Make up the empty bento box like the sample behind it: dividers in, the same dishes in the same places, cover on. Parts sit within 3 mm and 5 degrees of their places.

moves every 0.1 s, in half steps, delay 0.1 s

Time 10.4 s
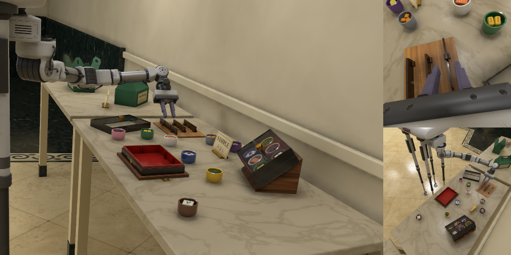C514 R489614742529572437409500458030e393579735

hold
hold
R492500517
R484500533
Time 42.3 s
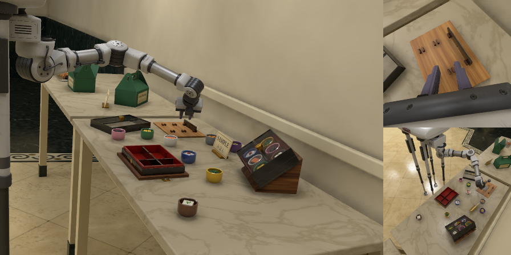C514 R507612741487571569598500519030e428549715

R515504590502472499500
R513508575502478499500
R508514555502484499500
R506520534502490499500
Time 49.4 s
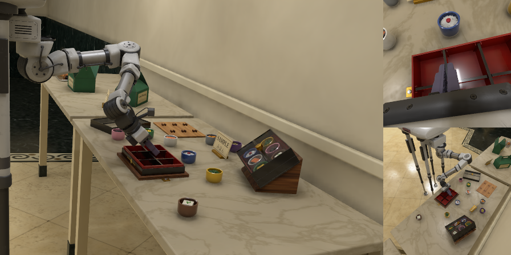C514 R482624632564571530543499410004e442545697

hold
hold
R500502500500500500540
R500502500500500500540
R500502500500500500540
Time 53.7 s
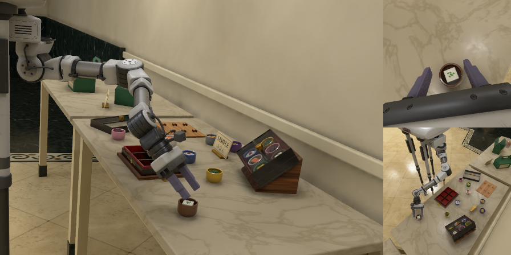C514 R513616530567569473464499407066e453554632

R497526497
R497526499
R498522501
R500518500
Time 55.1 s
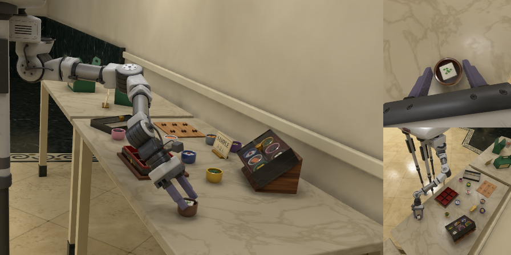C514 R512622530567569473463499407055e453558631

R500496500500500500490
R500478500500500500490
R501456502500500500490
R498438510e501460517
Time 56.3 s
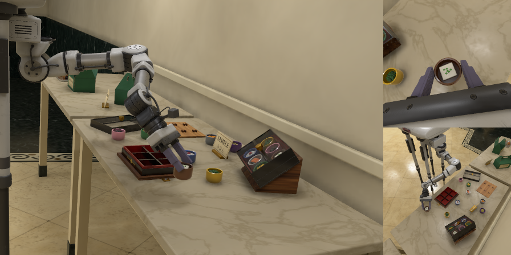C514 R506606561568569474465499406055e453542666

R478502605e473482594
R480502605e467484595
R479502603500498500500e462484593
R478502601e457486588
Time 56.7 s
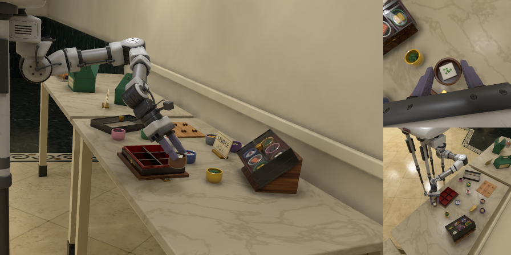C514 R502606583568569475465499406055e446538686

R479502594e454488581
R484504579e458492568
R486506565e464498553
R490510548500498500500e474498535
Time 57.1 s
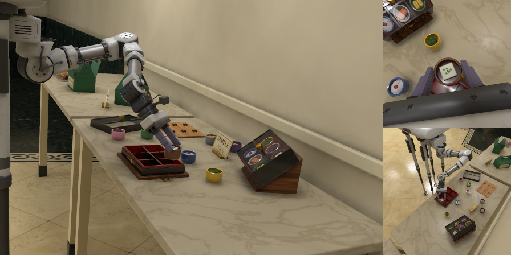C514 R498606602568569475466499406055e437536702

R494514531e485502520
R497508514e493504509
Re499504503
hold
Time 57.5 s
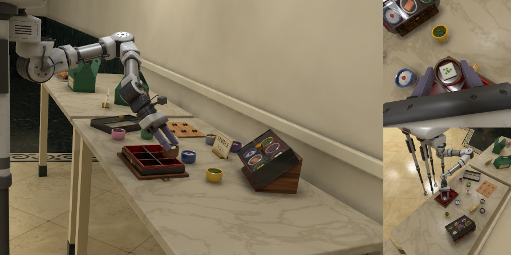C514 R496608608568569475467499406055e435536705

hold
R499512498
R499524498
R499534498
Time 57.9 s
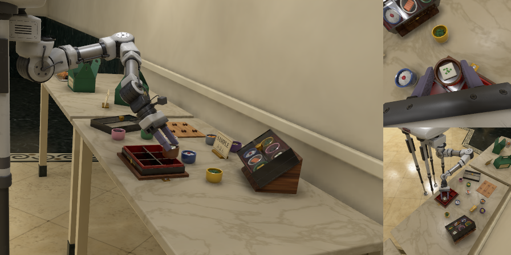C514 R496610608568569475467499406055e435539705

R500538500
R500536500
R500530500e507518495
R499522498
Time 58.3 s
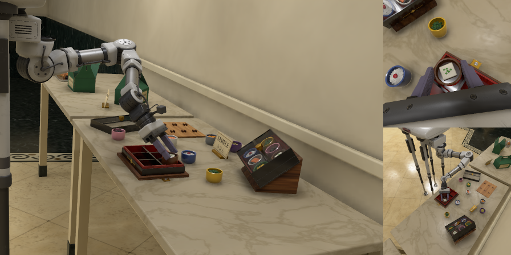C514 R496618608568569476467499406055e437545705

R499514498
hold
hold
R500502500501500502510
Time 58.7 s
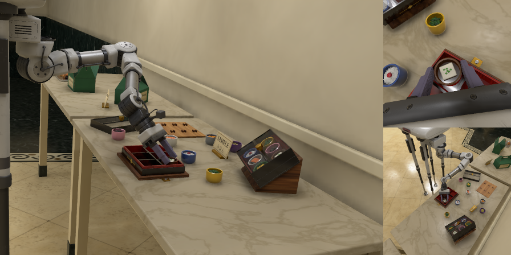C514 R496620608568569476467499406055e438546704

R500502500501500502506
R499502503500500500500
hold
R502490499
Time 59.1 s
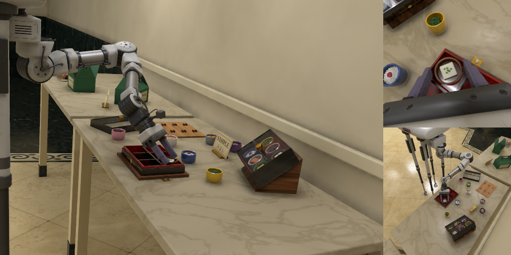C514 R496620608568569476467500406061e437546704

R504468498
R517458495
R545464489501498502500e508468479
R573478482e520480465
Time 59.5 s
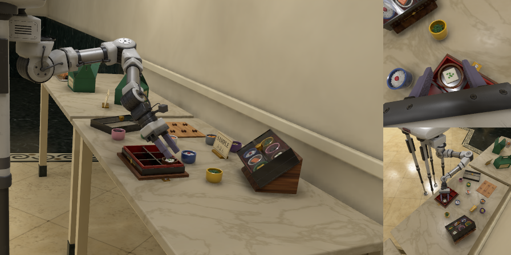C514 R501613607568569476467500406061e438541702

R593490478501498502500e529496455
R599498477501498502500e532506449
R597502478501496502500e532510447
R586504478e530516448
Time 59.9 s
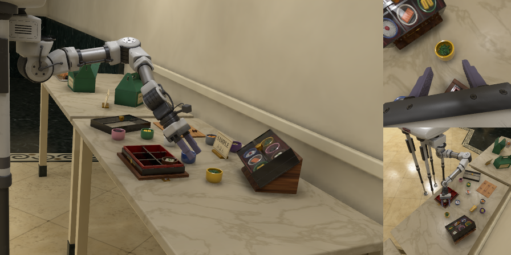C514 R522612601567571478469500405061e444541692

R575508481e524514455
R555512487500498500500e518516466
R535516491
R520516496
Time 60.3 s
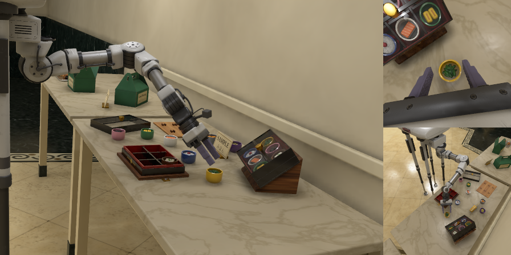C514 R534614598567571479470499405061e449544684

R508508499500500500500
hold
hold
hold
hold
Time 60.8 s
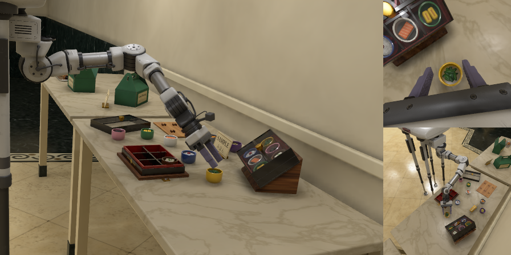C514 R535615598567571479470499405061e449545683

R498510501500500500511
R497518499
R499526498
R499526498
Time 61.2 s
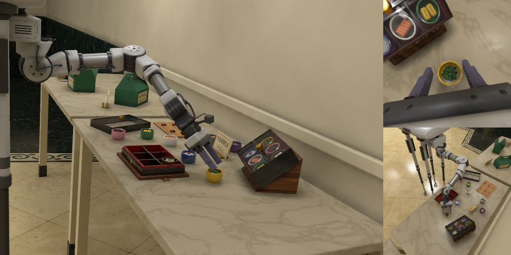C514 R535619598567571479470499405066e449548683

R499522498
R500516500
R500508500
hold
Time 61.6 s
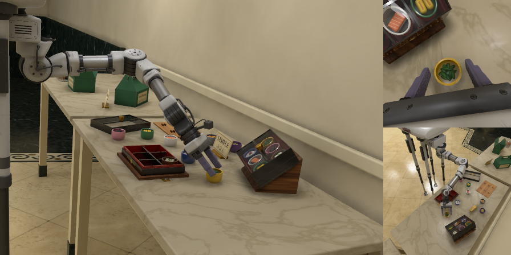C514 R535622597567571479470499404072e450550683

hold
R500500500500500500460
R500500500500500500460
R500500500500500500460
hold
R500500500500500500460
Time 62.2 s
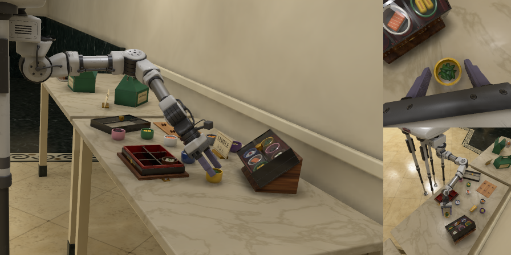C514 R535622597567571479470499404056e450550683

R500500500500500500460
R500500500500500500490
R500500500500500500490
R500488500500500500490
R500468500
R495446504e492458506
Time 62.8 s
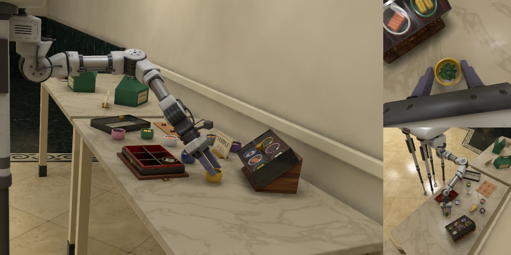C514 R535621597567571479470499404055e449548683

R489430509
R471434523
R443454544501502502500
R425476558
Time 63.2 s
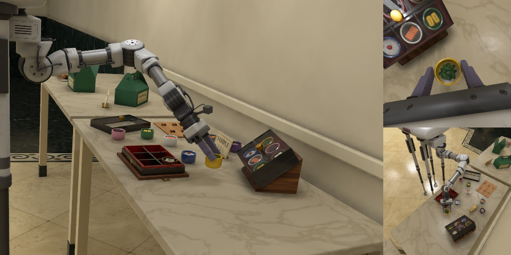C514 R530607601567571479470500405055e444538690

R419492565500502500500e447470575
R417500566e443476575
R416502567500502500500e439482572
R415502565e434504580
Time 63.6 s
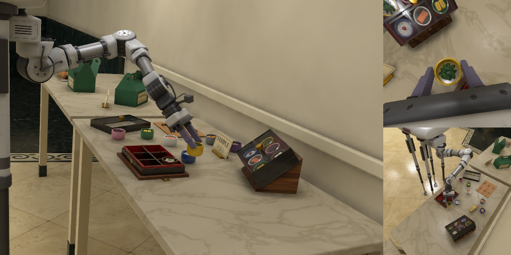C514 R512605615567571478469500405055e432533706

R415500565e429520583
R417502566498502501500e421512575
R422502562
R430502554500502500500
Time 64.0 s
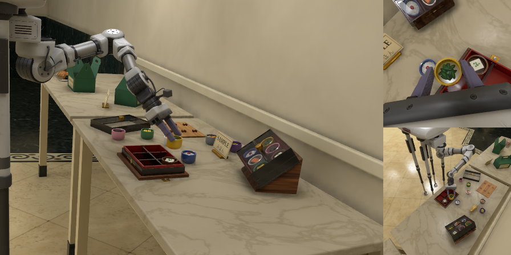C514 R494606630566571477468499405055e416535722

R439506546
R455510537e447496529
R469512524
R482510514
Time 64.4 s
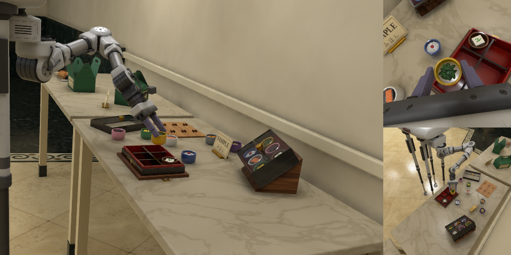C514 R483607639566571476467499406055e404535729

R493506505
hold
hold
hold
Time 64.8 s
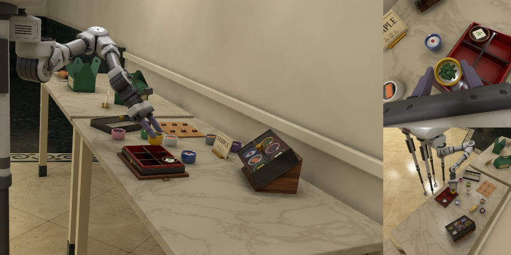C514 R481608640566571476467499406055e403535730

R500510500
R500524500
R500534500
R500538500
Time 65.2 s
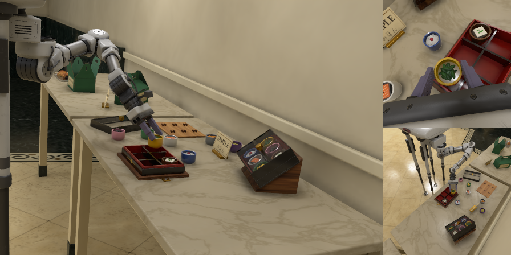C514 R481613640566571476467499406055e405540731

R499536498
R499530498e509522501
R500522500
R500514500
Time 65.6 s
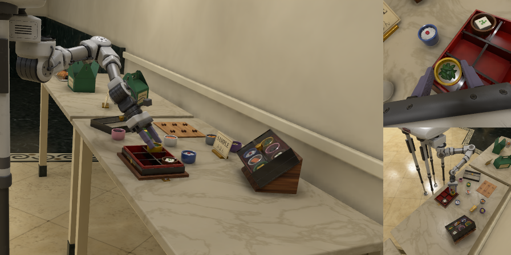C514 R481619640566571476467499406055e406546731

hold
hold
R501502502500500500510
R501502502500500500506
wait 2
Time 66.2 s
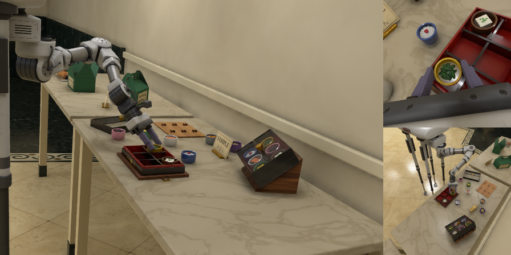C514 R481620640566571476467499406058e406547731

hold
hold
R499496498
R499474498
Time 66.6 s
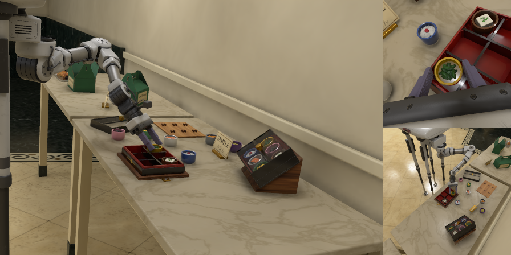C514 R481620640566571476467499406061e406547731

R500452500
R500446500e487440495
R500452500e488446492
R500472500e493472494
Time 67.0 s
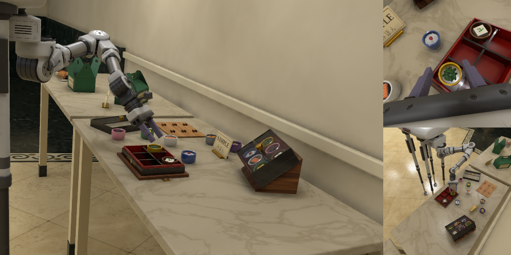C514 R481609640566571476467500406061e404536730

Re497492499
hold
hold
B496501500
B484505500
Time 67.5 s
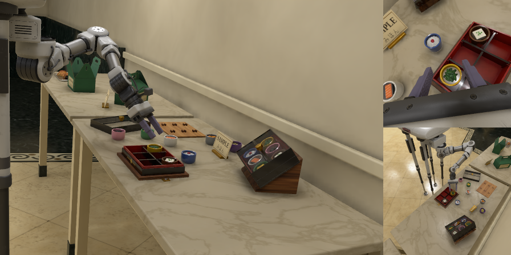C514 R481608640566571476467499406061e403535730

B469510500
B457514500
B451516501
B452516501
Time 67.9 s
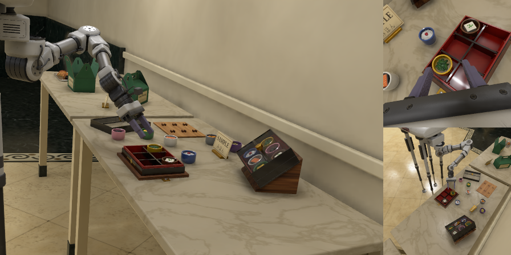C514 R466608637566571476467499406061e386535727

B460514500
B473509500
B489504500
hold
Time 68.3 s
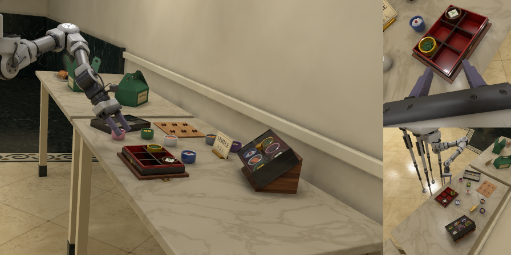C514 R450608635567571476467500406061e372536725

hold
hold
hold
hold
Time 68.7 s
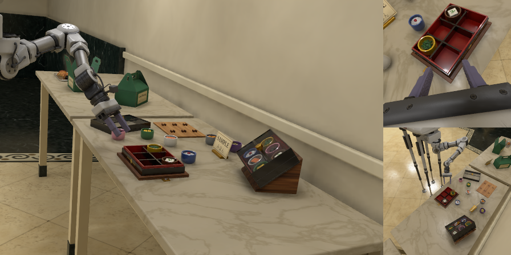C514 R451608635566571476467499406061e373535725

hold
R520500502500498500511
R543500503500496500500
R561500504500494500500e532502484
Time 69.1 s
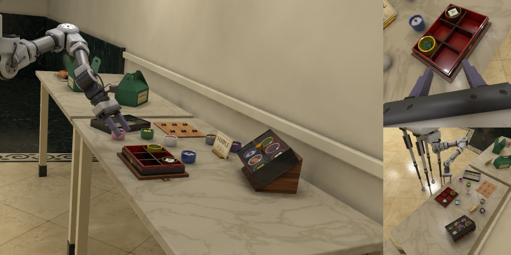C514 R454608636567571477468500405061e376536724

R572500506500494500500e537502480
R586500507499492498500e544502475
R596500506499492498500
R601500507500492500500
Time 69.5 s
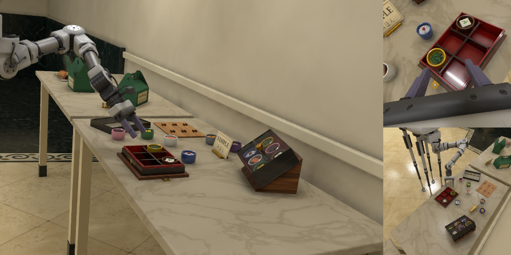C514 R471608637568571480473499404072e385537719

R602500509500490500500e551508463
R600500509501490497500e551508461
R599500507501490497500
R595502507500492500500
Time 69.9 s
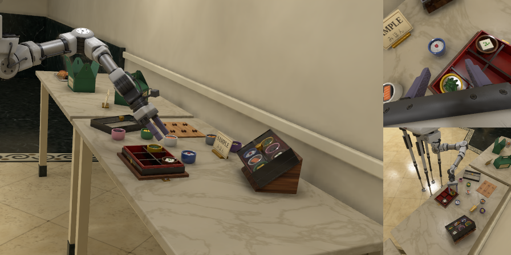C514 R493609638570570485479500402072e396539710

R588508508500492500500
R572516506501492497500
R554524505e529524472
R532528504500498500500e520518481
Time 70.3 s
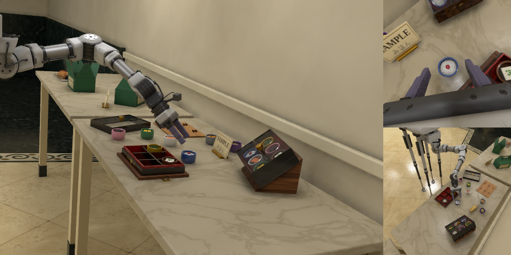C514 R510611639571570489485500401072e404544703

R516524502500498500500
R505516502
hold
R500500500
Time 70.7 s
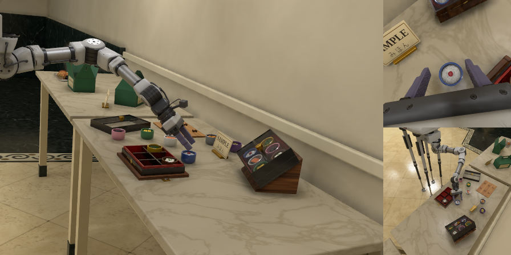C514 R514616640571570490486500401072e406546701

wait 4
R501498502
hold
hold
hold
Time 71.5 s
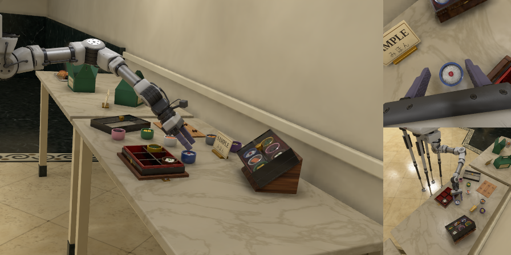C514 R514615640571570490486500401072e406546701

R498510496
R498520494
R498526494
R498526496
R499522498
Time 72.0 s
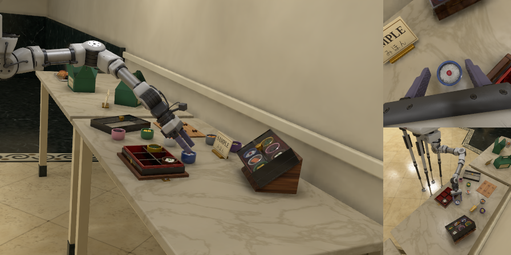C514 R513619639571570490486500401072e407550701

R500516500
hold
hold
R500500500498500501500
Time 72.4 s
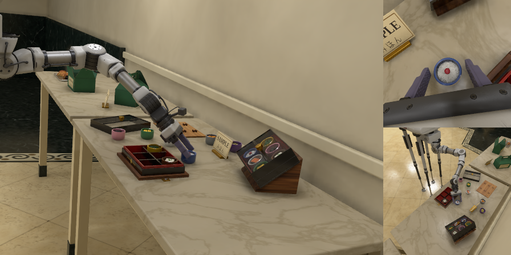C514 R513622639571570490486500401072e407551701

hold
hold
R500500500500500500460
R500500500500500500460
R500500500500500500460
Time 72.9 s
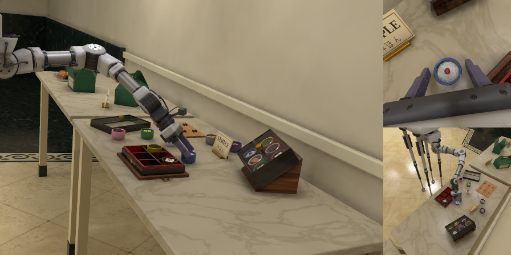C514 R513622639570570489486499401072e407551701

R500500500500500500460
R500500500500500500490
R500500500500500500490
R500496500500500500490
R500478500
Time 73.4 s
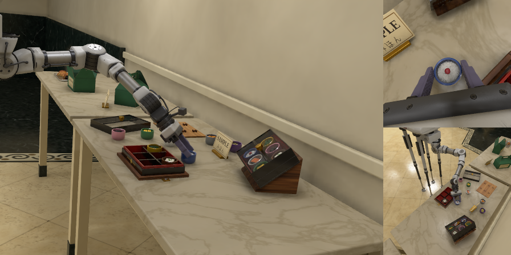C514 R513622639570570489486499401055e407551701

R497454499e496466500
R488434498e487450506
R472426497500504500500e478446514
R440444493500508500500e461454532
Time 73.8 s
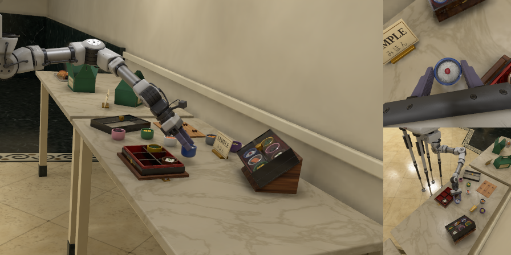C514 R512611638570570489486499401055e404542703

R411468486500510500500e454464539
R395488484500512500500e449474544
R391496484500514500500e445480545
R393502485500514500500e448488542
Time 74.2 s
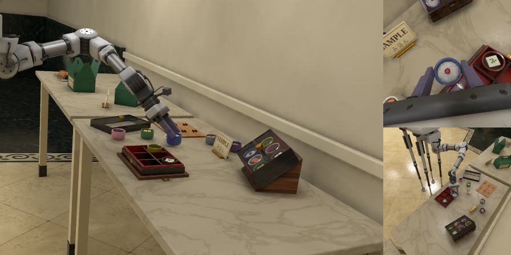C514 R492605636570570483478499403055e393536712

R400502484500512500500e452492536
R413504485500510500500e462496527
R427508488500510500500e468500522
R449512492
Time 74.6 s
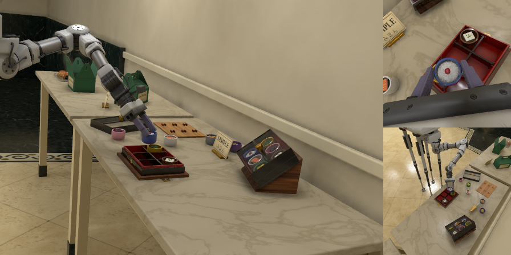C514 R472606633568570478469500405055e384535719

R467514495498504501500
R483508496
hold
hold
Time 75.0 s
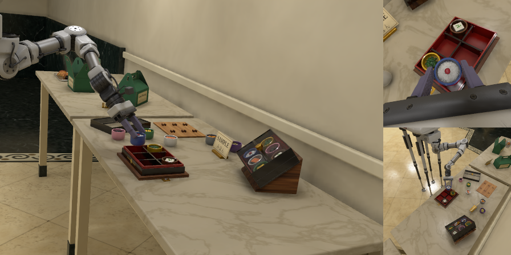C514 R465608632567570475467499406055e382537720

R501500502
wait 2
R500512500
R498524501
R498534501
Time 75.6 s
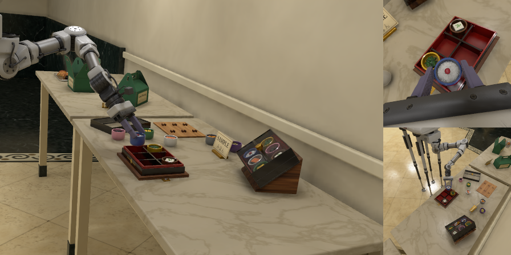C514 R465610632567570475467499406055e383539721

R500538500e509528501
R500536500
R499530498
R500522500
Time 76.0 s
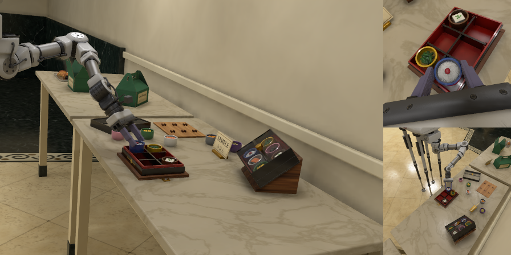C514 R465617632567570475467499406055e384546721

R500514500
hold
R498502501
hold
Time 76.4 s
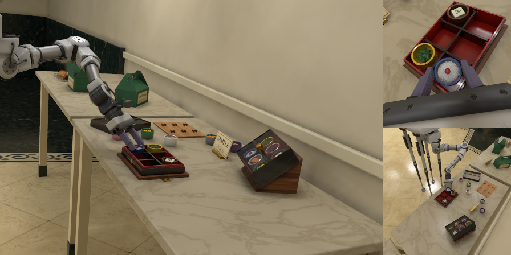C514 R465620632568569475467499406055e385548721

hold
R500502500501500502510
R500502500501500502506
hold
hold
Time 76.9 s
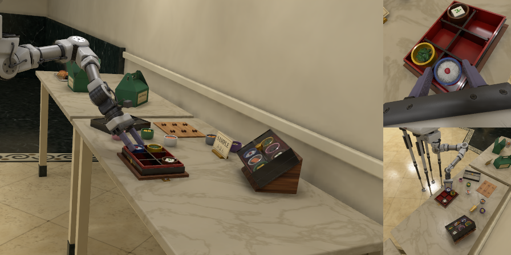C514 R465620632567570476467499406061e385547721

R500490500
R498470501
R492458517e476456506
R481462541e451452519
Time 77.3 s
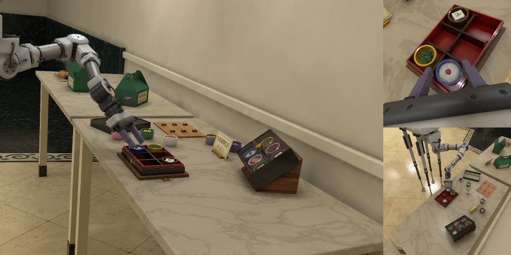C514 R465615634567570476467499406061e382542722

R471476565e429456528
R464490583501500502500e412462533
R459500592e400480536
R456502595501502502500e391490536
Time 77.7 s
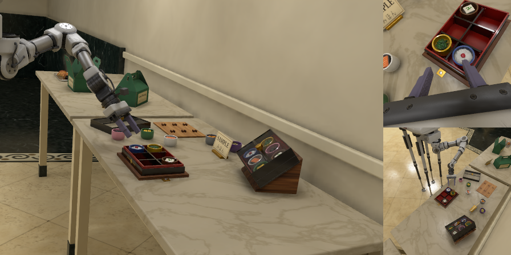C514 R457612650567571476467499406061e364535729

R457500597e392492527
R456500595501500502500e396488516
R457502592e400496510
R462502588501500502500e407500507
